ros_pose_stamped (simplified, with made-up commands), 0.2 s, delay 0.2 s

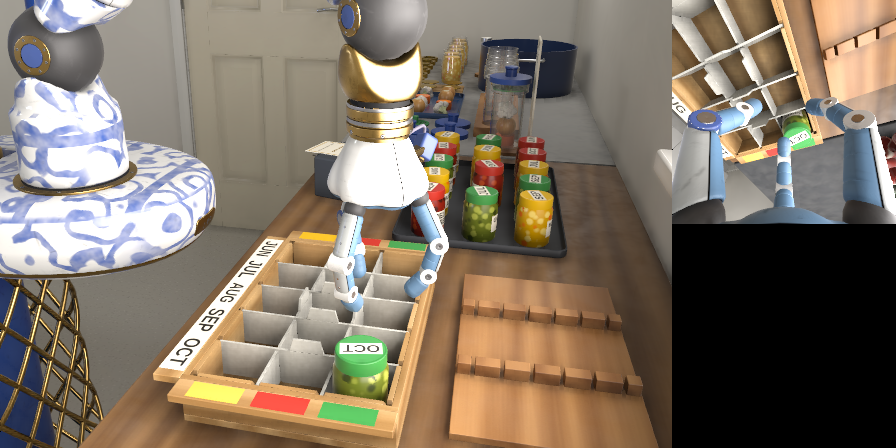R 510 -183 120, 0 0 -100, 63 -78 0, 57, tips 0 -37 147, 32 18 147, -32 18 147. Base. Camera 611 -755 427, -22 89 -39, 97 24 0
pose: {position: {x: 0.5095, y: -0.1829, z: 0.1203}, orientation: {x: -0.943, y: -0.333, z: 0.000, w: 0.002}}
gripper: {position: 0.0572}
thumb: {thumb_x: 0.0000, thumb_y: -0.0369, thumb_z: 0.1468}
index: {index_x: 0.0317, index_y: 0.0180, index_z: 0.1466}
middle: {middle_x: -0.0316, middle_y: 0.0182, middle_z: 0.1468}
base: {forward: 0.0000, left: 0.0000, turn_left: 0.000}

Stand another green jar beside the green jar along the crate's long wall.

pose: {position: {x: 0.5095, y: -0.1822, z: 0.1204}, orientation: {x: -0.943, y: -0.333, z: 0.001, w: 0.002}}
gripper: {position: 0.0576}
thumb: {thumb_x: 0.0000, thumb_y: -0.0361, thumb_z: 0.1467}
index: {index_x: 0.0318, index_y: 0.0180, index_z: 0.1465}
middle: {middle_x: -0.0316, middle_y: 0.0181, middle_z: 0.1468}
base: {forward: 0.0000, left: 0.0884, turn_left: 0.000}
